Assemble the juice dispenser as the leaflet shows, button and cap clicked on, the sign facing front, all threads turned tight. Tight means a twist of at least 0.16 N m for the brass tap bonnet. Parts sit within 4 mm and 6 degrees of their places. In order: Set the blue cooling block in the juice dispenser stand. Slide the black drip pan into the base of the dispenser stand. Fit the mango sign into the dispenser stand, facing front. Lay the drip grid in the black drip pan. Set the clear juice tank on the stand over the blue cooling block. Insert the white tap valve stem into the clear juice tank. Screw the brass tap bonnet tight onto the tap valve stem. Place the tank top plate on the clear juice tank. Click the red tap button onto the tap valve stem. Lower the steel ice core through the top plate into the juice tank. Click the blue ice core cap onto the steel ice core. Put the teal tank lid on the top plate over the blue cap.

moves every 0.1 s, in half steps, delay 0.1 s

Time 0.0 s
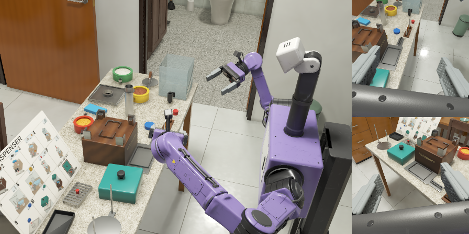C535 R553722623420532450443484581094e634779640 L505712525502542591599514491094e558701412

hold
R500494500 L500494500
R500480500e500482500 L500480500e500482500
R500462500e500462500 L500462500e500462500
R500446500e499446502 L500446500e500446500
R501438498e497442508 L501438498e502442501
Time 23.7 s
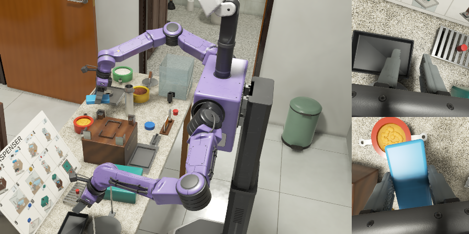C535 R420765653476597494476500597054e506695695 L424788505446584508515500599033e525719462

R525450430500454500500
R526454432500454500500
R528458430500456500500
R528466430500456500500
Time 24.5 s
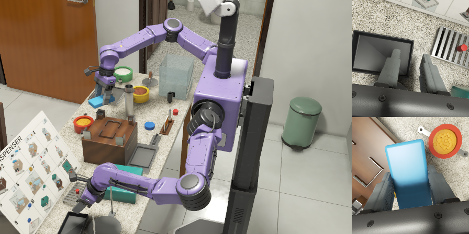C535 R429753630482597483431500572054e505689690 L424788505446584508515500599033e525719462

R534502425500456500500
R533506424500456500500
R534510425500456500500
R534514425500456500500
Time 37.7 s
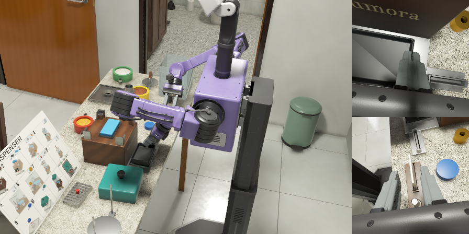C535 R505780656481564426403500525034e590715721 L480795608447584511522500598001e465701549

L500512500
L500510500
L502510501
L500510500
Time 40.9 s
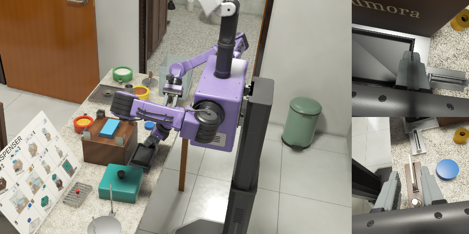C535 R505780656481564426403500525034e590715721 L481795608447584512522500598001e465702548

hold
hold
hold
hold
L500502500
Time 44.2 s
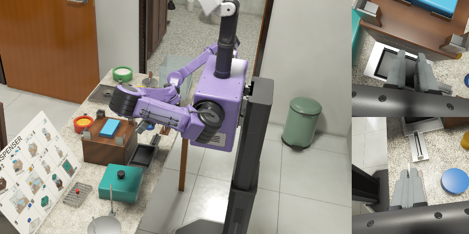C535 R503787647481564426403500524003e579715725 L470763595444583500501500600039e469683525

L407440418499480504500
L406462410499482504500
L408490401498486506500
L411512396498488506500
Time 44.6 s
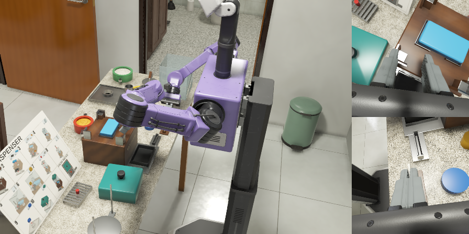C535 R503787647481564426403500524003e579715725 L453755580442581494490500599039e476682505

L419534392499490507500
L428550394499492507500
L437566393498492506500
L444574394498494506500
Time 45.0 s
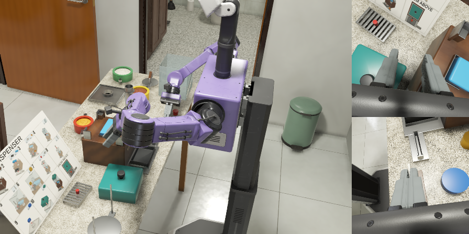C535 R503787647481564426403499524003e579715725 L440762561440579491485500599039e483689489

L448580395499494504500
L451582397499496504500
L450584402499496504500
L450584412499496504500
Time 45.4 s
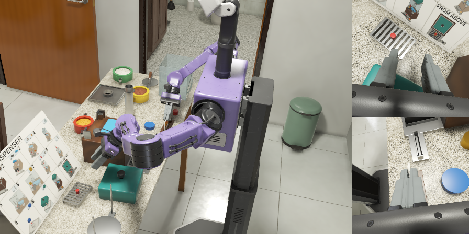C535 R503787647481564426403499524003e579715725 L431776543438578488482500598039e491699478

L453576434498496503500
L458562459
L472538480
hold
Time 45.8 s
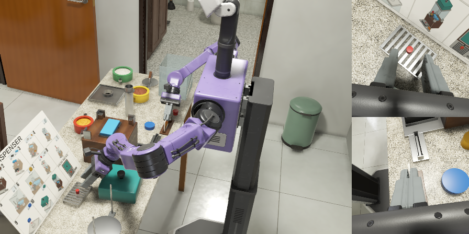C535 R503787647481564426403499524003e579715725 L424787535438577487480501598039e491703477

hold
hold
R501480498
R497462495
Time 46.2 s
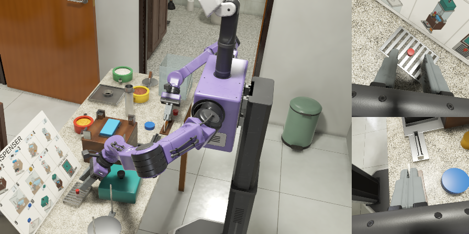C535 R503787647481564426403500524003e579715724 L423788534437577487480501598039e491703477

R485452480500498500500
R474456459498496499500
R461466430498494499500
R454476410
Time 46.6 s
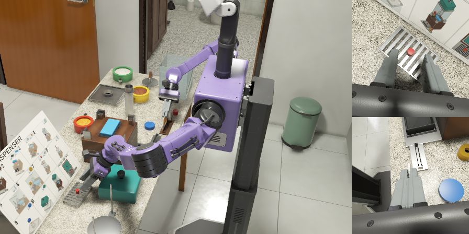C535 R500780643482564426403500523003e578714725 L423788534437577487480501598039e490703477

R453488401
R461496408
R474510430
R485518458
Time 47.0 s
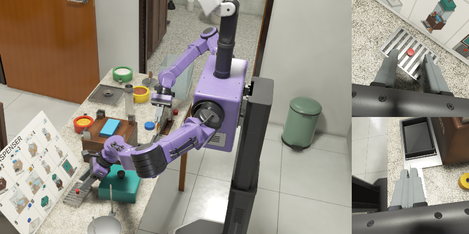C535 R492778627484565425402501521003e556712726 L422788534437577486480501598039e490703477

R494518482
R497510495
hold
hold
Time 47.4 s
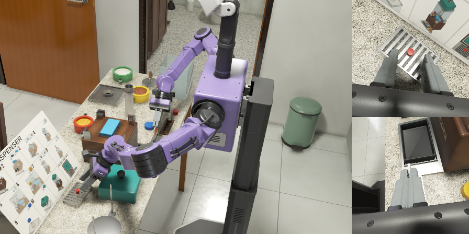C535 R491780623483564425402500522003e548712724 L423788534437577487480501598039e490703477

L500500500
hold
R500504500
R500508500502500501500
R500512500
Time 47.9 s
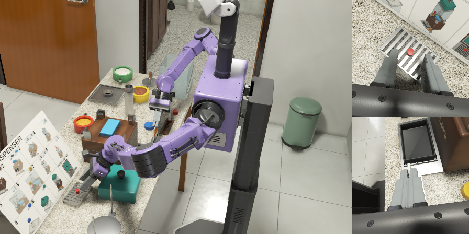C535 R491781623483564425402500522003e548712724 L423788534437577487480501598039e490703477

R500514500
R500514500
R502514501
R502512501
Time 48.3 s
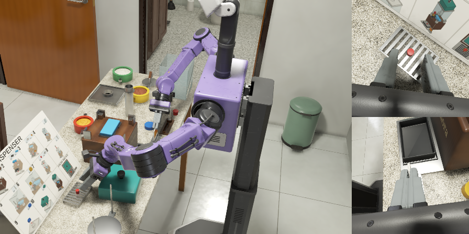C535 R491783623483565426402500522003e547713724 L423788534437577487480501598039e490703477

R500512500
R500512500
R500512500
R500512500
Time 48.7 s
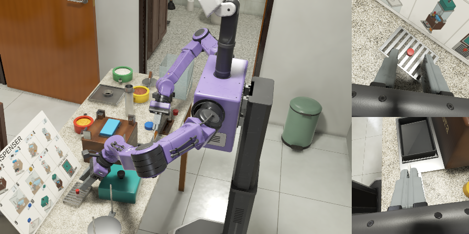C535 R491785623483565426402500522003e546713724 L423788534437577487480501598039e490703477

R500512500
R500512500
R500512500
R500500500
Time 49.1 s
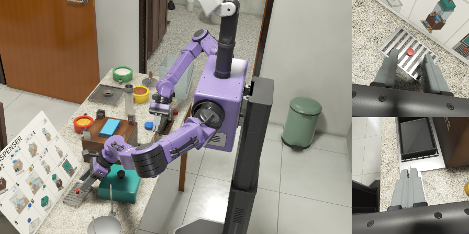C535 R491787623483564425402499522003e545714724 L423788534437577487480501598039e490703477

hold
hold
hold
hold
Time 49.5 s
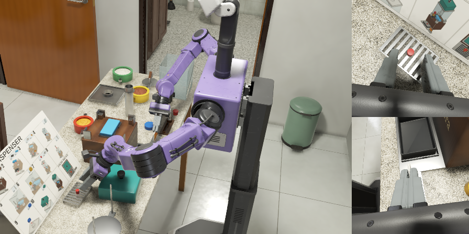C535 R491787623483565425402500522003e545714724 L423788534437577487480501598039e490703477

hold
R500500500500500500518 L490512497
L480526497502500501500
L470538496
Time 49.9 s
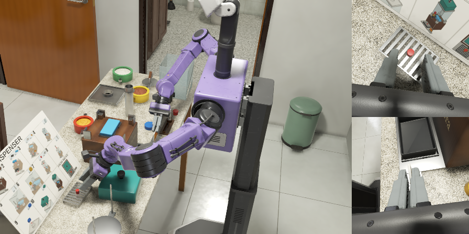C535 R491787623483564425402500522021e545714724 L421790534437577487480501598039e489704478

R499496504 L467540497
R505482519 L471532495
R509466540 L480524497
R515448568500502500500 L491512498
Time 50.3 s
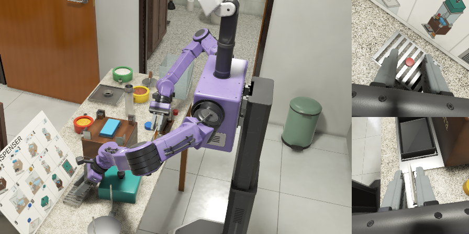C535 R491784626483565426402500522021e550713725 L416796533437577487480500598039e486705481

R517438591500506500500 L497504500500500500460
R517440611501514498500
R514448621501520498500
R513456625504526498500
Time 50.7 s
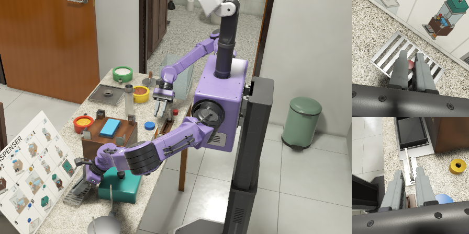C535 R494775641479565427404500527021e568713726 L415797533437577487480500598013e485705482

R514460626504532498520
R519460627504536498500
R524460627502538497500e619516444
R527456626502540497500e607510439
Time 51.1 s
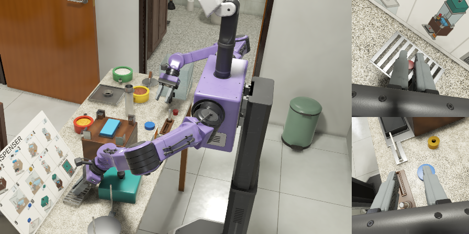C535 R496768663466566433411499545041e593717720 L415797533437577487480500598013e485705482

R530454623502542497500e593504438
R534454621504546498500
R535456620504546495500
R537458617504546495500
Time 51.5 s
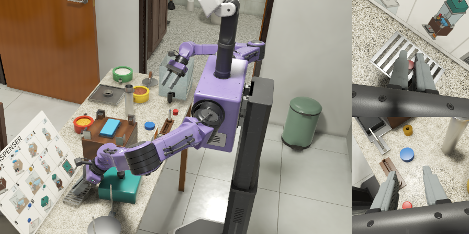C535 R503759687449568447428500569041e614719706 L415797533437577487480500598013e485706482

R539458615504546495500
R540460616502546497500
R542462615502546497500e534496458
R540468616502546497500e527492466
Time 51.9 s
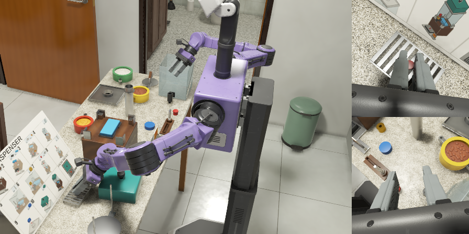C535 R510751708438570464450500586041e622720697 L415797533437577487480500598013e485705482

R540472616501546496500e520488475
R541478619501546496500
R542484620501546496500
R542488618501546496500
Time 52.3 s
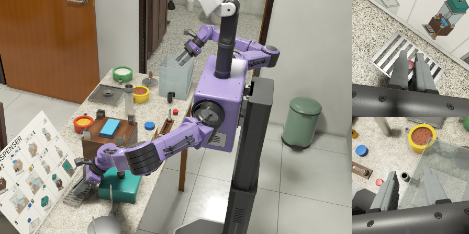C535 R517747728432572483476500597041e625718693 L415797533437577487480500598013e485705482

R546492613501546496500
R550494604501546496500e510488487
R554494596502546497500
R550498585502544497500
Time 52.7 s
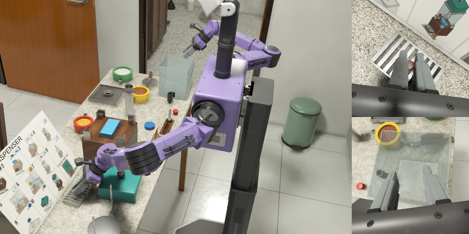C535 R525746745432573500500501600041e625718692 L415797533437577487480500598013e485705482

R540508572502540497500
R518520555500530497500
R499528537498520499500
R491524521500510500500
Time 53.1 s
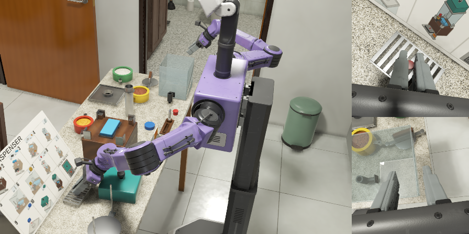C535 R530748758435574515524500597041e626717692 L415797533437577487480500598013e485705482

hold
hold
hold
hold
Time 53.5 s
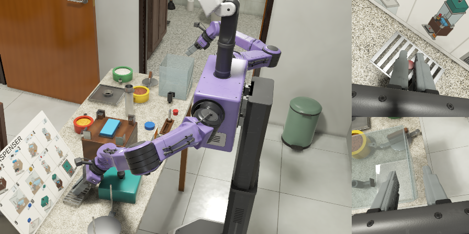C535 R530750759435574517525500597041e626717692 L415797533437577487480500598013e485705482

hold
L503472502
L509444507
L524412524502496501500
L541398538500492500500
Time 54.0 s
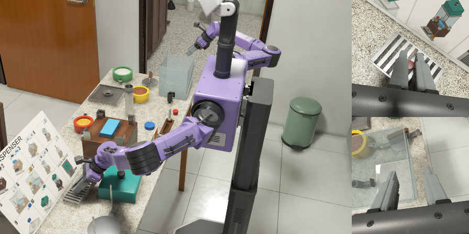C535 R529750759435574517525500597041e626717692 L416791534437577487480500598013e488703480

L557392553500488500500
L564396561499486502500
L570400566499486502500
L572402567500486500500
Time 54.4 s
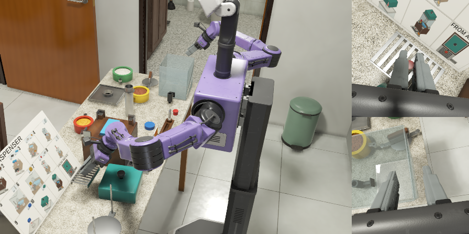C535 R530750759435574517525500597041e626717692 L425775541438577484474499597013e488697480

L575406570500486500500
L577412574500486500500
L580424579498486499500
L583434582498486499500
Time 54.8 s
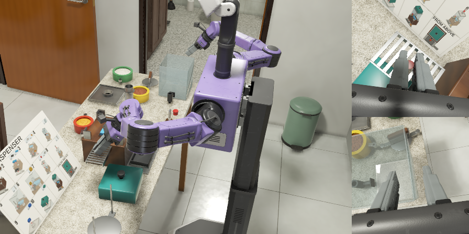C535 R530750759435574517525500597041e626717692 L437758553439576479466499594013e484687488

L591450585500488500500
L597464587500490500500
L602488587
L604510585
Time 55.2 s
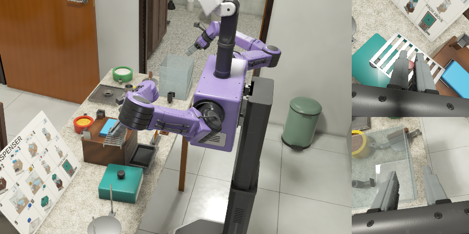C535 R530750759435574517525500597041e626717692 L453748568441576474459500591013e478677504

L600542577500502500500
L590570569501508498500
L571596562501512498500
L550612555501516498500
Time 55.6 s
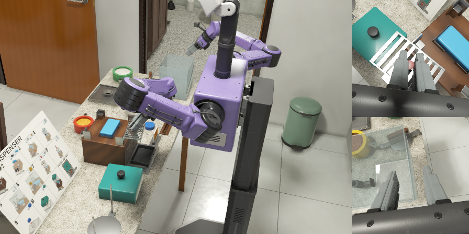C535 R530750760435574517525500597041e626717692 L472756583441576474460500592013e470678532

L527624547501516498500
L512626540501514498500
L503610528503510500500
L501584518
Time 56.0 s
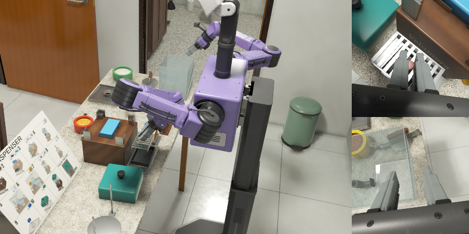C535 R530750759435574517525500597041e626717692 L476777591439576479468501595013e467692547

L501550508
hold
hold
hold
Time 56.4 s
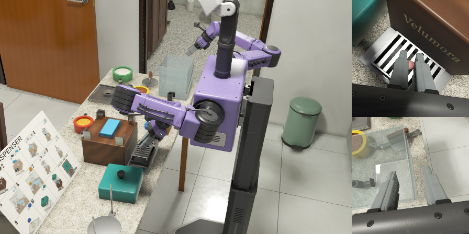C535 R530750759435574517525500597041e626717692 L476785593438576481470500595013e466696549

hold
L500502500
L500506503498502499500
L500510503
L500512503
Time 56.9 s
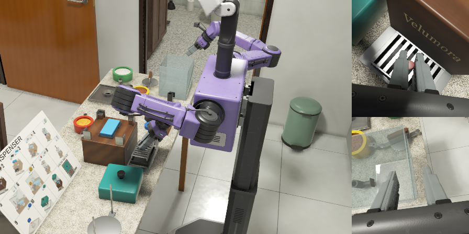C535 R530750759435574517525500597041e626717692 L476786593439577481470500595013e466697549

L500512500
L500512500
L501512498
L501512498
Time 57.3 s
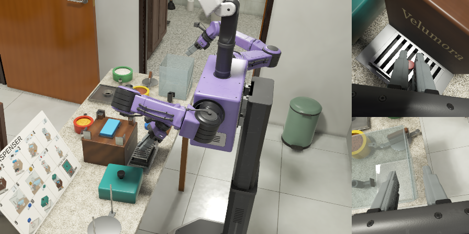C535 R530750759435574517525500597041e626717692 L476788593439577481471500596013e466698550

L500498500
hold
hold
hold
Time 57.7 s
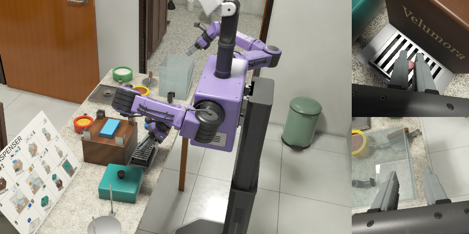C535 R530750759435574517525500597041e626717692 L476789593439577481471500596013e466698550

hold
hold
L501500498
hold
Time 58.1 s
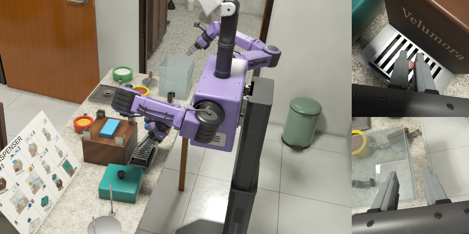C535 R530750759435574517525500597041e626717692 L476788593439577481471500596013e466698550

hold
hold
L498500499
L498502496
hold
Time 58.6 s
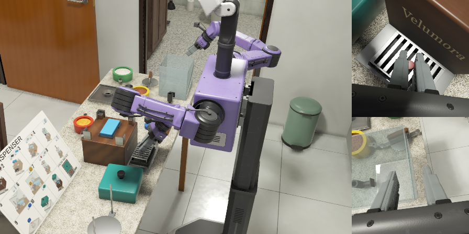C535 R530750759435574517525500597041e626717692 L476789593439577481471500596013e466698550

L501500496
L504500495
L505500497
L506500499
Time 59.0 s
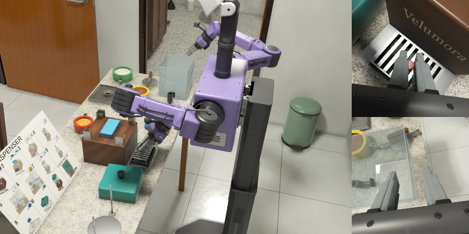C535 R530750759435574517525500597041e626717692 L476789593439577482471500596013e466698550

L504500501
hold
L500498503
L499498504
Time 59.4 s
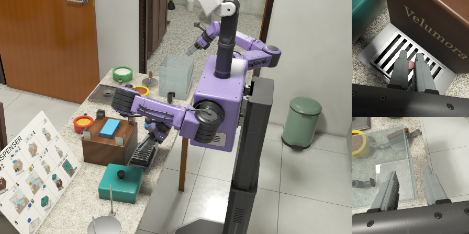C535 R530750759435574517525500597041e626717692 L477789593439577481471500596013e466699551

hold
L496500502
L496500499
hold
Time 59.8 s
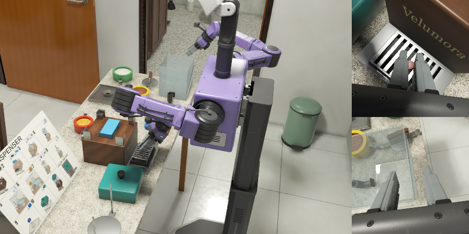C535 R530750759435574517525500597041e626717692 L476789593439577481471500596013e466699551

L500500497
L502500497
hold
hold
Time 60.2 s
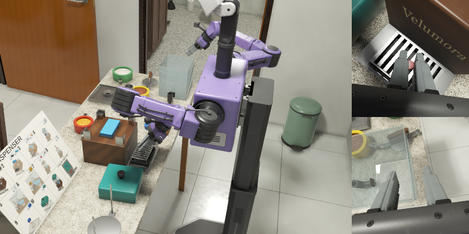C535 R530750759435574517525500597041e626717692 L476789593439577481471500596013e466699550

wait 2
L502504501
L502508501500498500500
L502510501
L500510500
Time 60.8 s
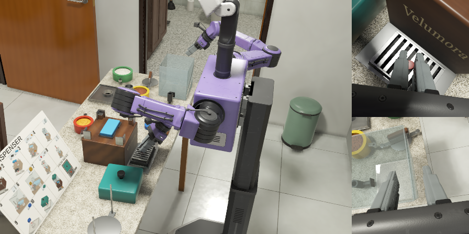C535 R530750759435574517525500597041e626717692 L476790593439577481471500596013e466699551

L500512500
L500512500
L500512500
L501512498
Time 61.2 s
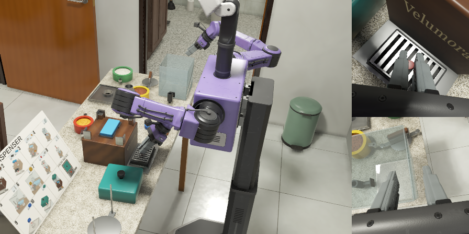C535 R530750759435574517525500597041e626717692 L476792593439577480470500595013e466701551

L501512498
L500510500502500501500
L500498500500500500500
hold
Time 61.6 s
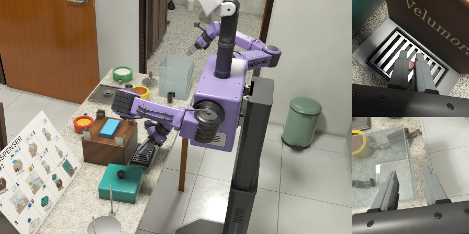C535 R530750759435574517525500597041e626717692 L476794593439577481470500595013e466702552

hold
hold
hold
hold
R488514503 L500500500502500501517
